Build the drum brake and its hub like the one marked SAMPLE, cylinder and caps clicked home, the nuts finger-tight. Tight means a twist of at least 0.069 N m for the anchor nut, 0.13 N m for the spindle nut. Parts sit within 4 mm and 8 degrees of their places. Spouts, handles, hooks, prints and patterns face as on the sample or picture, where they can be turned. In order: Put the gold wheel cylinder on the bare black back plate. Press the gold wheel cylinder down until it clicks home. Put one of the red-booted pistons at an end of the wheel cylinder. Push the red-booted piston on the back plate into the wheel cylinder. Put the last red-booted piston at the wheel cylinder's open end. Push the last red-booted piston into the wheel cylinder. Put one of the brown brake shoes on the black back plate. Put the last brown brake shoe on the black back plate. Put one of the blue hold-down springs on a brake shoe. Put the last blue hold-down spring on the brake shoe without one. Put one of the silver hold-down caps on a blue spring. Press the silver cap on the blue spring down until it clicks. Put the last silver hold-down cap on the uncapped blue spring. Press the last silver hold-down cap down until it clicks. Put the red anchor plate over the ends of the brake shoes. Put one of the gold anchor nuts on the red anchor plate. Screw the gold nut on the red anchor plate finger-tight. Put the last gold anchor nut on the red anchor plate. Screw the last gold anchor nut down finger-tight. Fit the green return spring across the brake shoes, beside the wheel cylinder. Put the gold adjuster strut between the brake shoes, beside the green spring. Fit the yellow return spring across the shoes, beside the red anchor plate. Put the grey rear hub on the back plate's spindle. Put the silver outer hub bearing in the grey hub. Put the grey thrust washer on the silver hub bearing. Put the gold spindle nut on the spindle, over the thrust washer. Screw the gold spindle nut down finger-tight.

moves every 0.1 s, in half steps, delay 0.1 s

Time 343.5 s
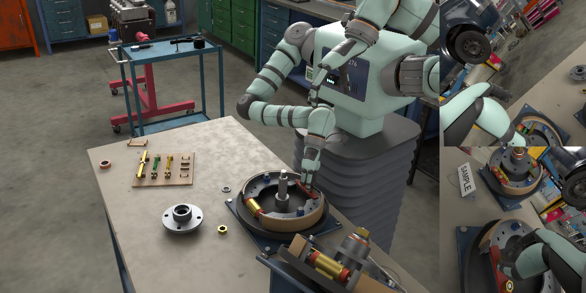C531 R562678491500600500447500415006t521527604i518555606m505536562e522646564 L554582438500600500584500554081t513510603i518411604m503410605e638570431

hold
Rt500501500
Rt500501500
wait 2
R500498503500496500500
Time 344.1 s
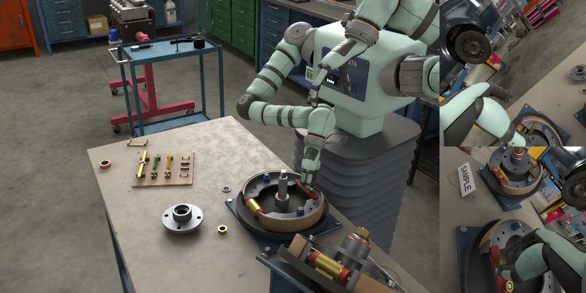C531 R562678491500600500447500415012t521522605i518556606m505536562e522646564 L554582438500600500584500554081t513510603i518411604m503410605e638570431

R500500503500488500500
R502502501500480500500
R500502500500474500500
R500502500500468500500
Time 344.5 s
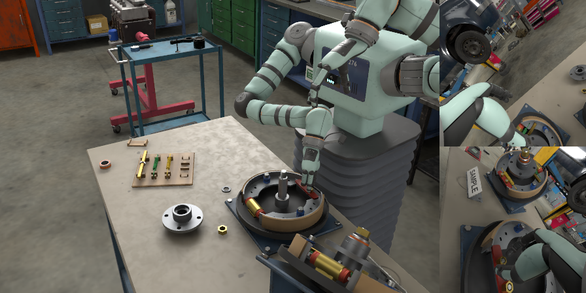C531 R562679491500600500457500410012t521522605i518556606m505536562e520645565 L554582438500600500584500554081t513510603i518411604m503410605e638570431

R502504501498466499500
R500504500498468499500
R500502500500472500500
R502502501500480500500
